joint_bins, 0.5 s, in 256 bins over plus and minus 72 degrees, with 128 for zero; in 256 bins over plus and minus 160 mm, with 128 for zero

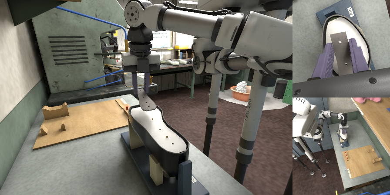R joints -99 97 66 127 -118 -97 -136, 531 162 220, 3 -17 -98, -98 -21 0, 26. Torso joints 660. Base. Camera 527 656 366, -3 -94 -34, -100 4 -3

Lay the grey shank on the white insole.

107 127 137 121 134 130 141 0 129 128 128 128
